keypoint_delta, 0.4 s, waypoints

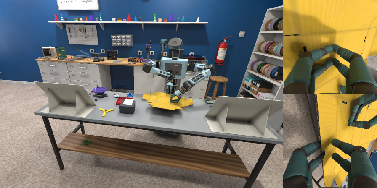R 306 612 1342, -21 68 -70, -19 -74 -65, 10, tips 19 -15 130, 19 11 129, -19 11 128, -19 -15 130. L 320 624 1194, -51 85 15, -81 -53 24, 0, tips 19 10 131, 19 -1 127, -19 0 126, -19 11 132. Base. Camera 637, 1 42 91, 100 -2 0

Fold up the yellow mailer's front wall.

R491458477506519522501512507t500498500i500506502m500506502r500499500 L497510500502500502502500502t500496498i500497502m500494503r500495498 B500500500
